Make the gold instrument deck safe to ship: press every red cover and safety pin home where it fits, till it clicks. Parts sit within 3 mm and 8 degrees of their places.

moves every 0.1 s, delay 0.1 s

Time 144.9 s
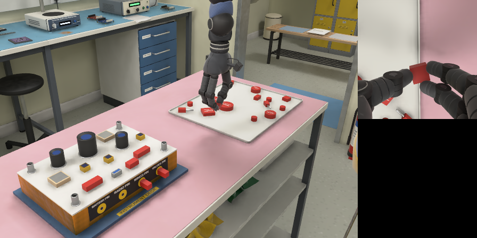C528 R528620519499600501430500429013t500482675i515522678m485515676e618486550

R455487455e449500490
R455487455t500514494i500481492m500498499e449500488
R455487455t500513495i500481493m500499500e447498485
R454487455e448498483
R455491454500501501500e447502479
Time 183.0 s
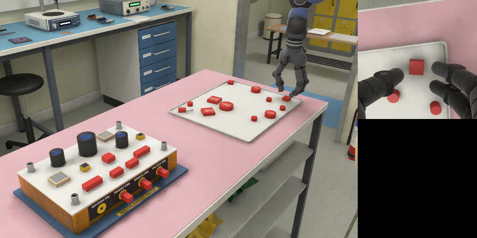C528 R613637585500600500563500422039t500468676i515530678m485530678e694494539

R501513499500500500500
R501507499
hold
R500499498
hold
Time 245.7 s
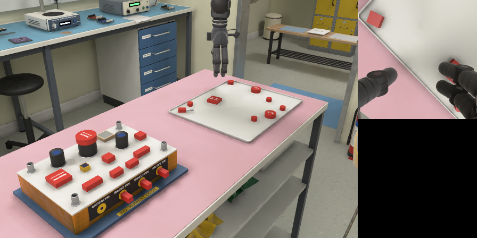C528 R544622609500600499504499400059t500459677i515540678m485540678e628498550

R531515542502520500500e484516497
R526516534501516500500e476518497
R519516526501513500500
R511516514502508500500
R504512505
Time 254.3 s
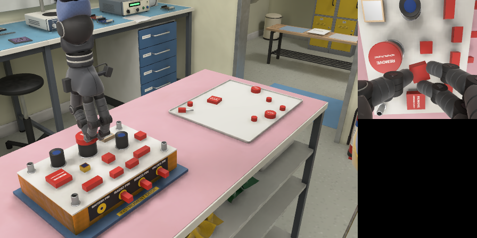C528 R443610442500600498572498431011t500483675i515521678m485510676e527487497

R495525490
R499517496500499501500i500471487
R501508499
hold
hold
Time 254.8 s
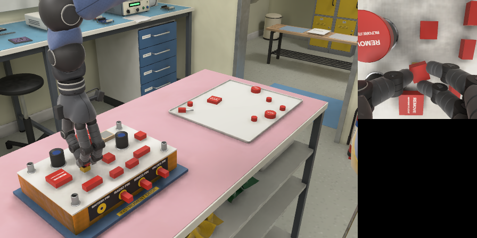C528 R441620438500600498574499432011t500483675i515521678m485510676e524492493

hold
R499500499499506500500
R498500500497511499500
R497500501497513498500
R497500500497513498500i500470486
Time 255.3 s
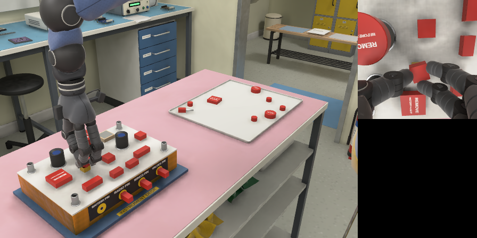C528 R440621438501600495566496425011t500483675i515521678m485510676e525495494

R498500498497513499500
R500501499497512499500
R500502499
R500503499500502500500
R500504498m500500501
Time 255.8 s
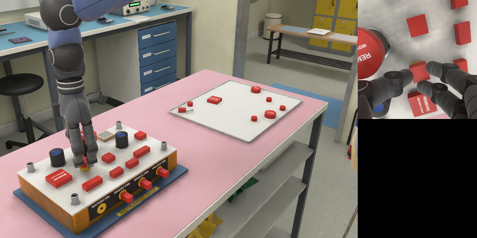C528 R439622439502600491551491415011t500483675i515521678m485510676e526499496

R500505498
R500506498500500500500
R501506498
R501505499
R501505499
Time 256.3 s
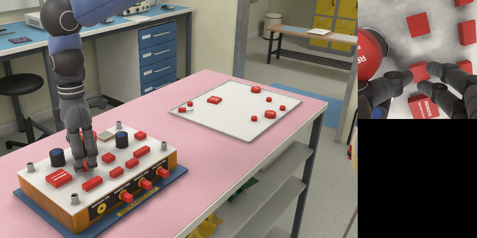C528 R439625439501600491551491415010t500483675i515521678m485510677e526500495

hold
Ri500472487
R500500499
R500496499
R501495498i500469485
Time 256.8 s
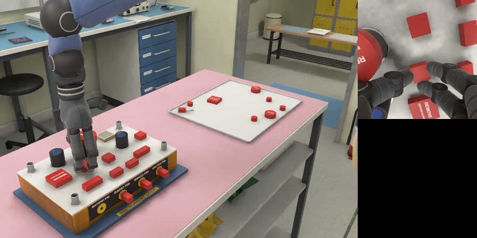C528 R439625439502600491551492415010t500483675i515522678m485510677e526500495

hold
hold
R500497498t500510497i500484494
Rt500501500i500500501
R500498499t500499500i500501500m500502500
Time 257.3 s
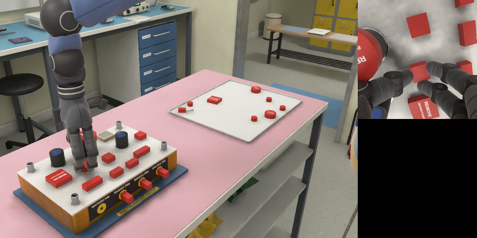C528 R439625439502600491551491415011t500482676i515522678m485511678e526500495

R500499499t500498499i500503500m500503500
Rt500497499i500503499m500505500
R501497499t500493500i500505499m500512500
R501490499t500491501m500513500
R502482500500501500500t500491501i500501500
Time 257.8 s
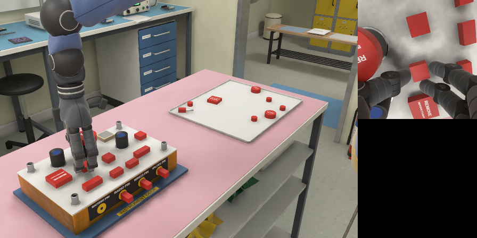C528 R439624438501600491551491415020t500478675i515526678m485516678e526500496

R508475505500503500500t500495501i500498500e506486510
R517470511500505500500t500500501e513482519
R530470521501509500500t500502500i500498500e525484531
R540475529501512499500t500503500
R547482534500514499500
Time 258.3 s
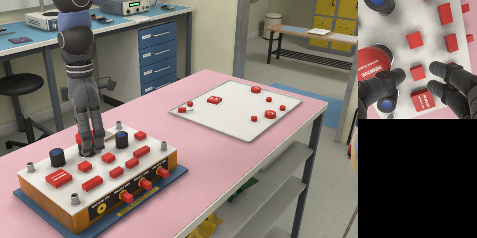C528 R449610446500600492542493410032t500472676i515526678m485526678e538491510

R550487536500515499500t500501500
R551492536501516499500
R551495536501516499500
R551498535501516498500
R551500536501516498500e546477528
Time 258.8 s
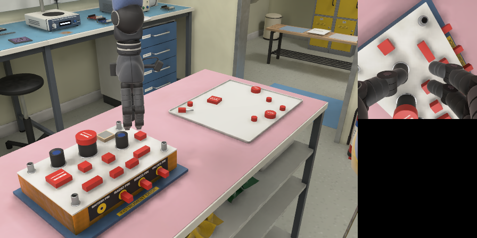C528 R475605465497600493515494401030t500473676i515526678m485526678e566491531

R551501536501516499500e547474525
R550500536501516499500
R552504536501515498500
R551504537501515499500
R550504536501516499500
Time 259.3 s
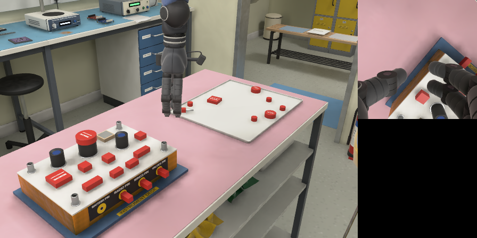C528 R503607486497600496485495401030t500473676i515526678m485526678e595486544

R550505535501516499500
R550507535501515499500
R550508535501515498500e559500510
R550508535501515498500e556498507
R549508535501516499500e560503505
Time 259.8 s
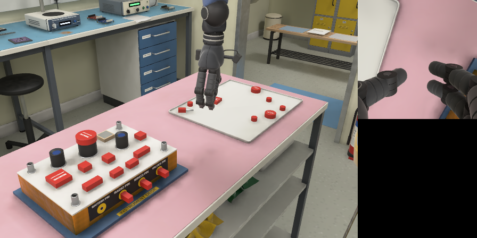C528 R530611506497600498457497410030t500473676i515526678m485526678e626487551

R550509536501516499500e561506502
R551511536501515499500e558505499
R550512535501515498500
R549512534501515498500
R548514534501515499500
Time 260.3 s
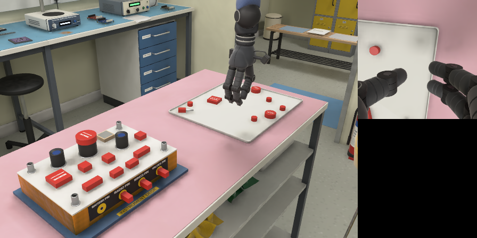C528 R558618526499600499433498426030t500473676i515526678m485526678e658490550

R548515534501515499500
R547517534501515499500e545504490
R544519531501514499500
R536520525501511499500
R527521518501508499500
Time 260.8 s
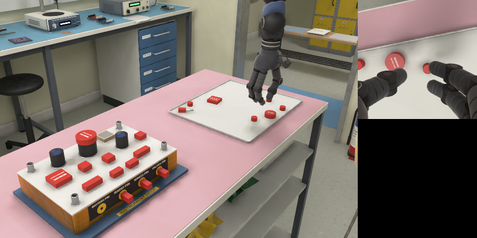C528 R582628544500600500415500447030t500473676i515526678m485526678e680494545

R516518511501505500500
R506514504
R502506500
R500501498
hold
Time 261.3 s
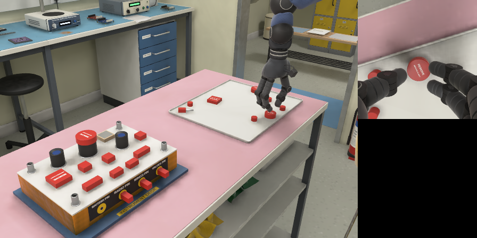C528 R588636549500600500412500452030t500473676i515526678m485526678e682496544

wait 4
R500498498
hold
hold
R499500499500501499500t500495500i500505500m500504500
R499503499t500490500i500510500m500510500
R498504500
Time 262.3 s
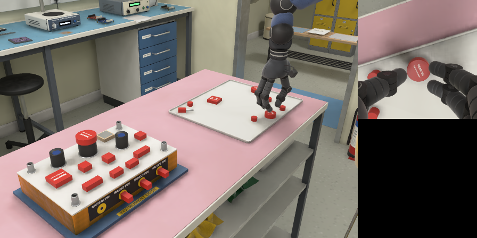C528 R588636549500600500412500452032t500472676i515526678m485527678e681496544

R499503500t500494500
R500503499
R501504499
R500508499
R500512499
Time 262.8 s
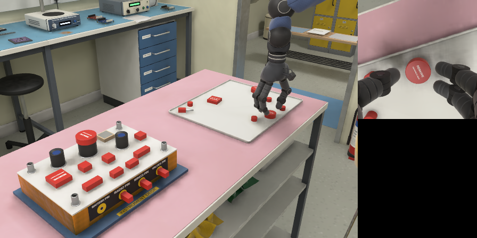C528 R588639549501600500412501453050t500463676i515536678m485536678e679497545

R500510498
R500504498
hold
hold
R500499499t500504500i500496500m500497500
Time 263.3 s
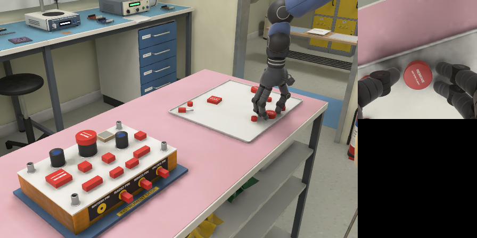C528 R588643549501600500412501453050t500463676i515536678m485536678e678498545

R500500499t500505500i500495500m500496500
Ri500495500
Rt500505500i500495500m500496500
Rt500505500i500495500m500496500
R501500499500500500500t500505500i500495500m500496500
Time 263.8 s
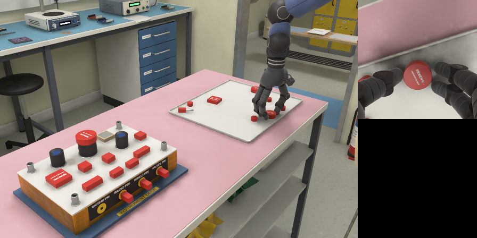C528 R587643549501600500412500453040t500469676i515532678m485531678e678499545

Rt500505500i500494499m500496500
Rt500499500m500501500
Rt500499500i500494500
Rt500509498i500494499m500494499
Rt500519494i500488497m500487497
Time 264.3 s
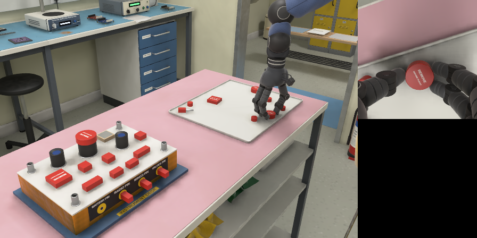C528 R587643549500600500412500453036t500471677i515530678m485530678e678499545

Rt500526490i500482494m500481495
Rt500523490i500481493m500482494
Rt500523491i500480494m500480494
R500498498
R500492498
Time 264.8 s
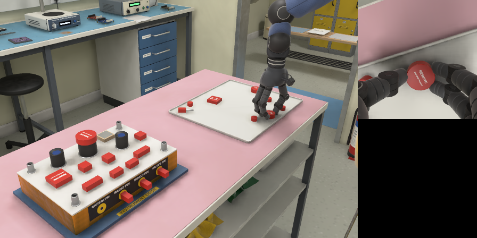C528 R587643549500600500412500453031t500475676i515529678m485529678e678499545

R497484497
R489476491500501500500
R478473484
R466473476500501500500
R455473470500501500500e463494510
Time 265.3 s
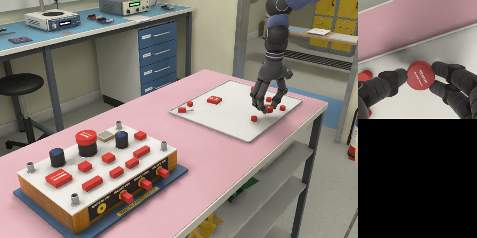C528 R581634545500600500411500453031t500475676i515529678m485529678e674496546

R450475467500502500500
R449477466
R449480466500502500500
R449482465500502500500e448496506
R450483465500502500500e447496504
